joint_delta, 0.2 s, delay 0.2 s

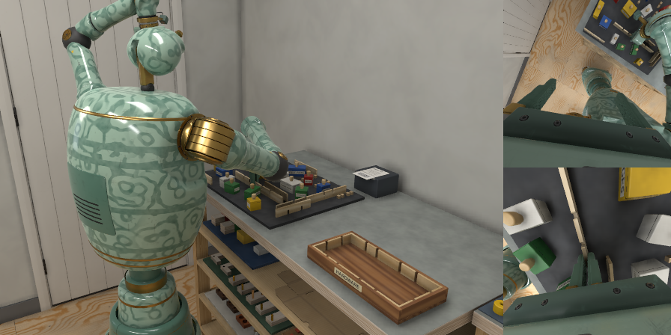R joints 66 2 -61 71 97 -129 30, 518 -3 42, 1 -1 -100, 95 -30 1, 5. L joints 169 51 -106 109 -94 142 -173, 287 240 485, 10 0 -100, 0 -100 0, 110. Torso joints 334. Base. Camera -697 -1019 680, 72 61 -34, 64 -76 -1

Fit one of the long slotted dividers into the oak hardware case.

R560510490526606438573495 B500500500
